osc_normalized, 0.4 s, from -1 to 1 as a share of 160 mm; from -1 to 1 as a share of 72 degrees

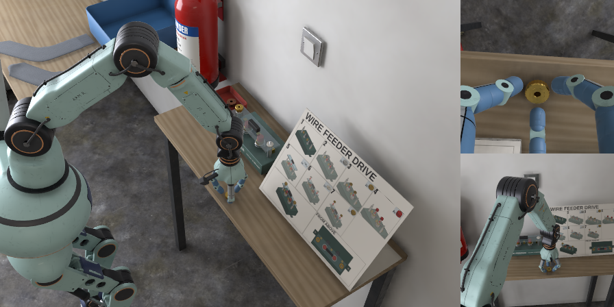R 435 -229 25, 0 0 -100, 38 93 0, 35, tips 0 -26 147, 22 13 146, -22 13 146. Base. Camera -75 -1178 1361, 32 60 -73, 88 -47 1

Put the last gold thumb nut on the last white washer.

[0.001, -0.001, -0.038, 0.000, 0.000, 0.004, 0.53, 0.000, 0.019, 0.000, -0.013, -0.007, 0.000, 0.008, -0.010, 0.000, 0.000, 0.000, 0.000]
